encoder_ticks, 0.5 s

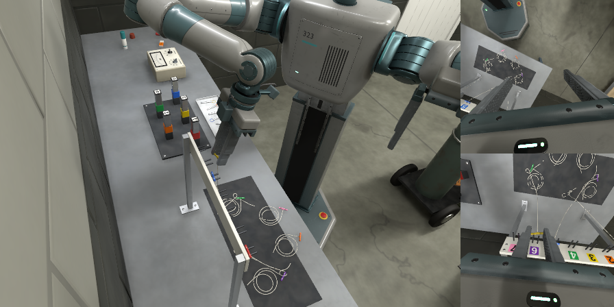R joints 108 22 -99 114 -90 91 -55, 563 -80 314, 25 -16 -96, 57 82 0, 29. L joints 133 58 -101 111 121 -106 55, 472 341 494, 0 0 -100, 0 100 0, 128. Torso joints 784. Camera 1043 224 921, -60 -34 -72, -54 84 5
3280,2304,923,3347,1027,3086,1422,29,3559,2708,900,3311,3419,848,2675,128,784

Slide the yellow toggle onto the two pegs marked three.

3276,2276,925,3315,1032,3089,1429,24,3559,2708,900,3311,3419,848,2674,128,784
